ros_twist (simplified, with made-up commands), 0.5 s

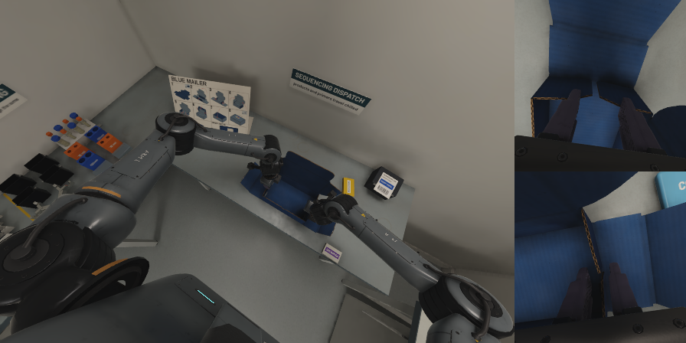R 470 -112 860, 27 0 -96, 1 -100 0, 26. L 478 121 881, 7 -4 -100, 100 1 7, 50. Base. Camera 210 30 1667, 33 20 -92, 53 -85 0

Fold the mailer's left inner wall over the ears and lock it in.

right_twist: {linear: {x: 0.000, y: 0.002, z: -0.004}, angular: {x: 0.00, y: 0.00, z: 0.00}}
right_gripper: {position: 0.000}
left_twist: {linear: {x: 0.000, y: 0.000, z: 0.000}, angular: {x: 0.00, y: 0.00, z: 0.00}}
left_gripper: {position: 0.050}
cmd_vel: {linear: {x: 0.000, y: 0.000}, angular: {z: 0.000}}
